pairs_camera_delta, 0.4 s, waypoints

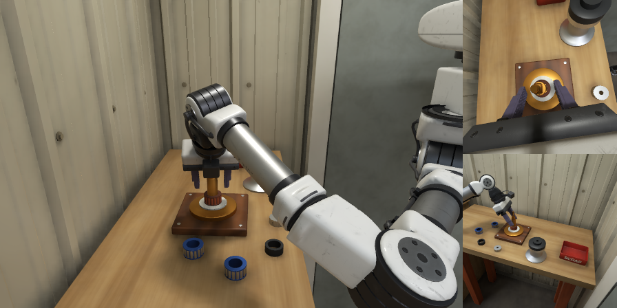R -44 62 708, -3 63 77, 100 -3 6, 54. Camera 1249, -1 -94 -35

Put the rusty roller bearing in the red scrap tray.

position x=+1 y=+30 z=+11 rotation rx=+0.1 ry=-0.3 rz=-0.1
